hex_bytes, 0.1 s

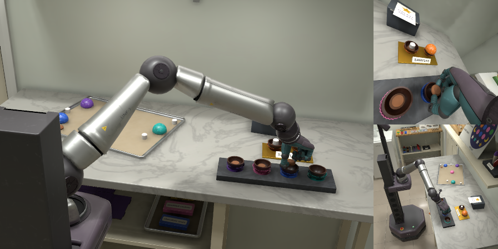R 350 713 1174, 0 100 0, 75 0 66, 13, tips 17 26 106, 18 66 108, 6 44 68, -10 41 61, -21 40 55. Base. Camera 763, 2 45 90, 100 -4 0

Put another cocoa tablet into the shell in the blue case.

80180081A800800800E0B800800800800800800800800800800800800800800800800800800
